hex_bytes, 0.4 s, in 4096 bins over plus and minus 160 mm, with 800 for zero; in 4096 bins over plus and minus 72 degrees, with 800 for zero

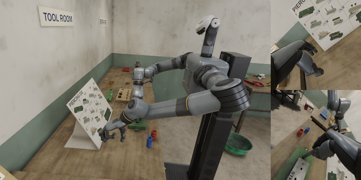R 53 484 900, -1 100 -4, -5 -4 -100, 7, tips 17 35 123, 24 56 124, 6 61 125, -14 42 56. L -75 523 626, 0 100 -1, 100 0 -6, 65, tips 17 -6 123, 27 -87 125, 6 -87 125, -13 -40 66. Base. Camera 633, 2 38 92, 100 -6 0

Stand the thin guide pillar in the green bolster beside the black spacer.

7FB7FD870800800800FFF7F37FE8007FF80A80D8007F17F180080080080080080080080080052B800800800800800800800800800800800800800800800
